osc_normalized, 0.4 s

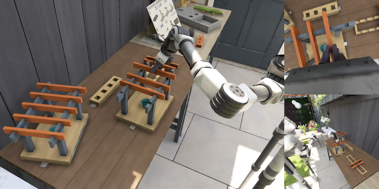R 754 136 211, 43 6 -90, 15 -99 0, 11. Camera 304 932 828, 41 -64 -65, -82 -57 4

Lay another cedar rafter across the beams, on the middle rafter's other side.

[-0.006, 0.006, -0.035, 0.000, 0.000, 0.000, 0.89]
